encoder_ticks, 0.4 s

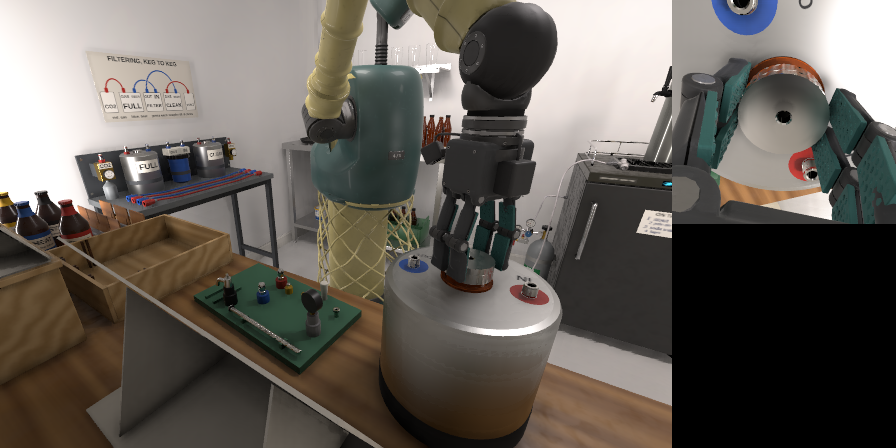R joints 138 2 -1 84 -2 -53 -5, 857 -248 1029, 1 0 -100, -8 100 0, 57. Torso joints 609. Camera 1137 -520 1219, -88 28 -38, 31 95 -1
3613,2070,2042,3003,2030,1442,1986,57,609

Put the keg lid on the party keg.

3602,1970,1925,3000,2221,1428,2441,48,609
